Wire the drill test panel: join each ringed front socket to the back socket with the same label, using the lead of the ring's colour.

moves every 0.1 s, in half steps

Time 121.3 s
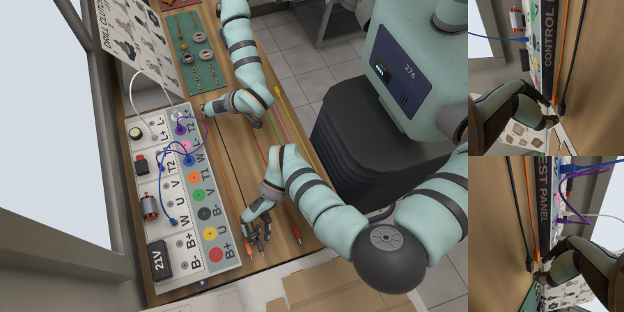C563 R478678383478571567405500469011t513523605i513556605m506537562e500611427 L511678285522571433595500532011t513477605i513444605m506463562e551606266

R504526501500502500500 L501526503
R504522501 L502524501
R502514501 L502514501500500500500
R502508501 L502508501
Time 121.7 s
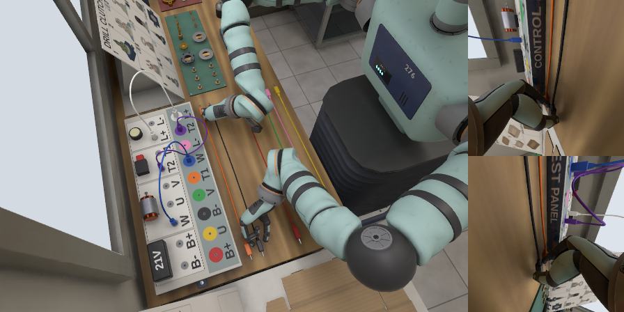C563 R478683383478571567405500469011t513523605i513555605m506537562e500615426 L510683286522571433595500532010t513477605i513445605m506463562e550609266

R504504501
L503502499
hold
hold
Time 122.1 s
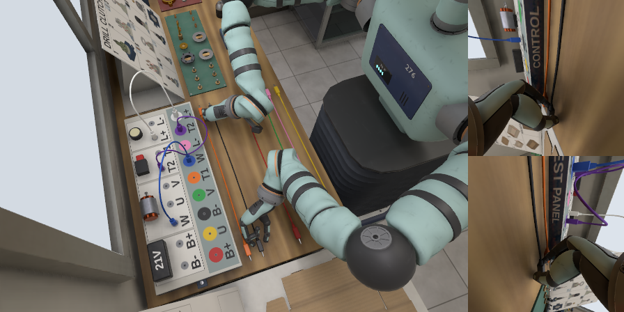C563 R479683383479571567405500469011t512522605i513555605m506537562e500616426 L511684286522571433595500532010t512477605i513445605m506463562e550610267

Rt501503500i500499501 Lt501497500i500502500
Rt501505500i501496501 Lt501495500i501504500
Rt501505500i501495500 Lt501494500
Rt500505500i501493500 L502498501t501494500i501505500
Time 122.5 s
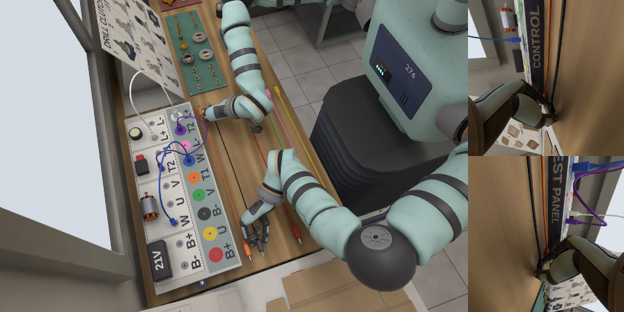C563 R478683383478571567405500469005t513527605i513553606m506537562e500616426 L510683285522571433595500532006t512473605i513446606m506463562e550610267

Rt500505500i501492499 Lt500495500i500506500
Rt500505500i501492499 Lt500495500
Rt500501500i501494499 Lt500494500i501507500
Rt501506498i502490497 Lt501495498i501507498
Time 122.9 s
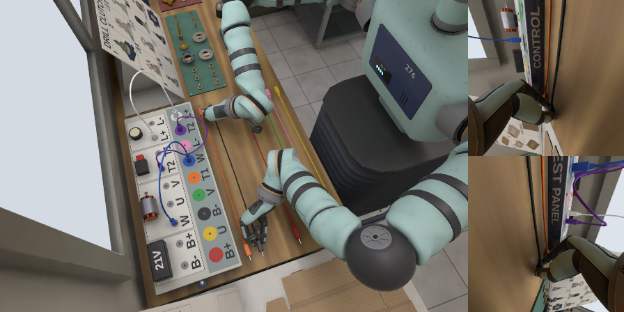C563 R478683383478571567405500469002t513529605i513550607m506537562e500615426 L510683286522571433595500532001t512470605i513448607m506463562e550610267

Rt501511496i502485495m500500497 Lt501490496i502512495m500500498
Rt501514494i503483493 Lt502486494i503516493m500500497
Lt502487495
Rt501514495i503483494m500500497 Lt502487495m500500497
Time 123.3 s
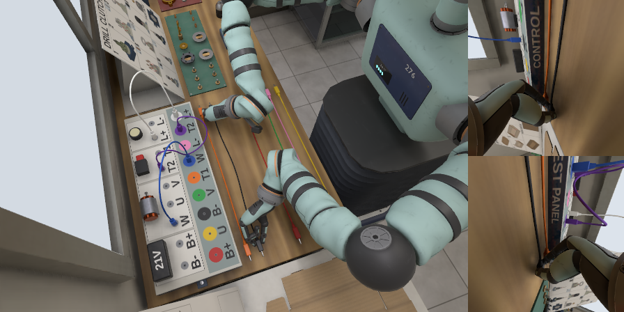C563 R478683383478571567405500469001t512530604i513549606m506537559e500615426 L510683285522571433595500532000t513469604i513449606m506463559e550610267

hold
R502498501m500500497 L502498501m500500497
R500494500496500499500 L500492500504498501500
R499476497488500498500t502514495m500500498 L499476496510494507500
